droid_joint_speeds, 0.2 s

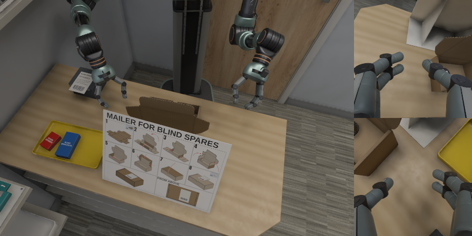R joints -7 58 114 63 -65 80, 491 -366 111, 45 26 -86, 49 -87 -1, 66, tips 0 -42 145, 12 40 147, -12 41 147. L joints 12 -5 118 19 -85 85, 586 126 198, 67 -39 -63, -29 -92 27, 31, tips 0 24 145, 12 -24 146, -12 -23 147. Torso joints 741. Base. Camera 1091 -147 905, -53 3 -84, 4 100 1

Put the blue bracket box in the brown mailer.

[0.09, 0.17, -0.30, -0.13, 0.10, 0.57, 0.47, 0.000, 0.000, 0.000, 0.000, 0.000, 0.000, 0.000, 0.006, 0.000, 0.00, 0.00, 0.00, 0.00, 0.00, 0.00, 0.76, 0.000, 0.000, 0.000, 0.000, 0.000, 0.000, 0.000, 0.000, 0.000, 0.000, 0.000, 0.000, 0.00]
